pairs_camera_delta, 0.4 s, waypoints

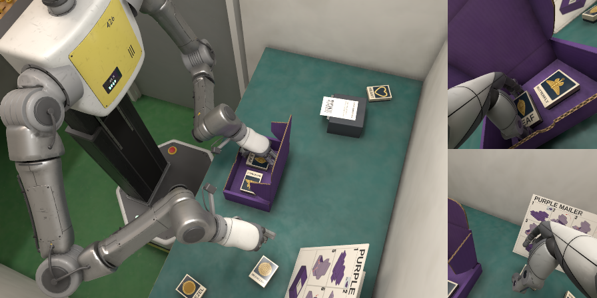R 82 212 1015, 27 16 95, 91 28 -30, 42, tips 12 11 130, 16 91 132, 7 47 80, -11 43 71. L 118 38 1295, 15 42 89, -93 -24 27, 75, tips 11 -4 134, 26 -96 136, 8 -96 135, -11 -47 60. Base. Camera 1188, -13 -47 -87

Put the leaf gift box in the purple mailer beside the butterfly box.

R: position x=+0 y=+0 z=+0 grip=+1 thumb thumb_x=-1 thumb_y=-1 thumb_z=+0 index index_x=+0 index_y=+0 index_z=+0 middle middle_x=+0 middle_y=+0 middle_z=+0 ring ring_x=+0 ring_y=+0 ring_z=+0 | L: position x=-1 y=+0 z=+0 grip=+11 thumb thumb_x=+0 thumb_y=+4 thumb_z=+0 index index_x=+0 index_y=-6 index_z=+0 middle middle_x=-1 middle_y=-6 middle_z=+0 ring ring_x=+0 ring_y=+3 ring_z=+10
